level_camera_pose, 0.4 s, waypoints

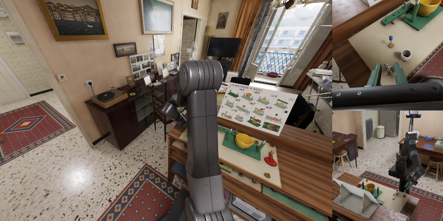R 161 553 616, 65 73 22, 33 0 -95, 28. Base. Camera 687, 0 57 82, 100 0 0
R540638404565573522533500405028 B500500500

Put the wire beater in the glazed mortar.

R544650405
